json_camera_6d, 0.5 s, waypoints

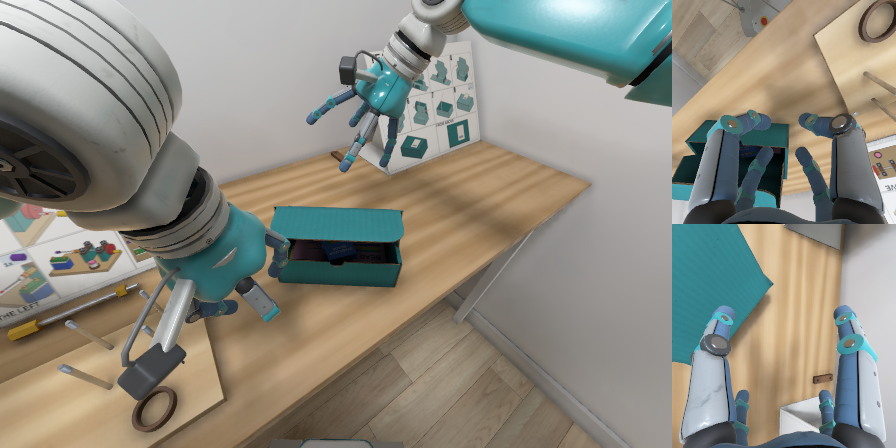R 25 -144 415, -48 54 70, 14 -74 66, 126, tips 0 -72 124, 73 0 123, 0 73 123, -73 0 123. L -94 71 273, 7 57 82, -72 60 -35, 44, tips 0 30 122, 28 0 122, 0 -27 122, -28 0 122. Base. Head 1 43. Camera 1170, 0 -73 -69
{"right": {"position": [0.025, -0.144, 0.415], "rotation": [-0.867, -0.413, -0.280, 0.137, -0.737, 0.662], "gripper": 0.126, "thumb": [0.000, -0.072, 0.124], "index": [0.073, 0.000, 0.123], "middle": [0.000, 0.073, 0.123], "ring": [-0.073, 0.000, 0.123]}, "left": {"position": [-0.094, 0.071, 0.273], "rotation": [0.685, 0.570, -0.453, -0.724, 0.596, -0.346], "gripper": 0.044, "thumb": [0.000, 0.030, 0.122], "index": [0.028, 0.000, 0.122], "middle": [0.000, -0.027, 0.122], "ring": [-0.028, 0.000, 0.122]}, "base": [0.000, 0.000, 0.000], "head": [0.014, 0.755]}

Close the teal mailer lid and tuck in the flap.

{"right": {"position": [-0.029, -0.123, 0.434], "rotation": [-0.797, -0.574, -0.187, 0.274, -0.620, 0.736], "gripper": 0.126, "thumb": [0.000, -0.072, 0.124], "index": [0.073, 0.000, 0.124], "middle": [0.000, 0.073, 0.124], "ring": [-0.072, 0.000, 0.124]}, "left": {"position": [-0.004, 0.093, 0.275], "rotation": [0.678, 0.579, -0.452, -0.735, 0.541, -0.409], "gripper": 0.052, "thumb": [0.000, 0.033, 0.123], "index": [0.032, 0.000, 0.123], "middle": [0.000, -0.032, 0.123], "ring": [-0.032, 0.000, 0.123]}, "base": [0.000, 0.000, 0.000], "head": [0.012, 0.754]}
